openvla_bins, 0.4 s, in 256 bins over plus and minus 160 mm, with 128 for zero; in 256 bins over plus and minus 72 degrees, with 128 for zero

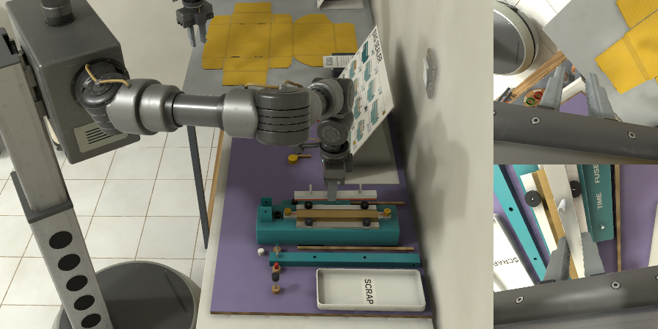R 207 68 1491, 5 75 66, 4 -66 75, 17. L -160 -406 2002, 6 75 65, 82 -41 40, 28. Base. Camera 1973, -6 -76 -65

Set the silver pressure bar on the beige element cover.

131 131 128 128 129 129 0 128 128 128 128 128 128 66 128 128 128
